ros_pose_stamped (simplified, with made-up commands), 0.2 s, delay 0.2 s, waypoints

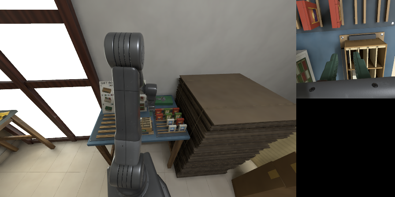R 409 -232 944, 1 1 -100, -96 27 -1, 29. Base. Camera -89 -30 1530, 73 -26 -63, -34 -94 0
pose: {position: {x: 0.4085, y: -0.2320, z: 0.9441}, orientation: {x: -0.605, y: 0.797, z: 0.000, w: 0.007}}
gripper: {position: 0.0291}
base: {forward: 0.0000, left: 0.0000, turn_left: 0.000}

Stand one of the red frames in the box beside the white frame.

pose: {position: {x: 0.4052, y: -0.2792, z: 0.9399}, orientation: {x: -0.607, y: 0.795, z: -0.006, w: 0.005}}
